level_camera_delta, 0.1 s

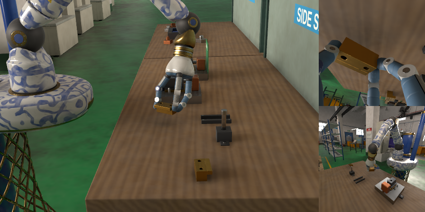R 26 391 1051, -21 91 -37, 85 -1 -52, 41, tips 0 -59 152, 7 10 148, -10 10 147. Base. Camera 449, -2 35 94, 100 5 0

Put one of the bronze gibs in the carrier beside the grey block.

R504471538500491500485t500521500i498488497m505487495 B500500500
